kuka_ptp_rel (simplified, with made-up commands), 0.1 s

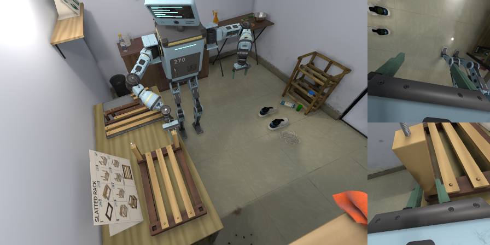R joints 95 42 -110 82 17 -36 91, 681 -286 109, 83 2 -56, 2 -100 0, 31. L joints 115 101 -117 134 -103 79 -145, 259 435 135, 0 -1 -100, 0 -100 1, 110. Torso joints 485. Base. Camera 1353 -344 1084, -62 13 -77, 31 95 -9

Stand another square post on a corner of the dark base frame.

R: PTP_REL {A1 -0.06, A2 -0.29, A3 -0.22, A4 -0.67, A5 0.79, A6 0.56, A7 -0.46}
R: GRIP(0.0)
L: PTP_REL {A1 0.02, A2 -0.22, A3 0.01, A4 -0.07, A5 0.06, A6 0.02, A7 0.14}
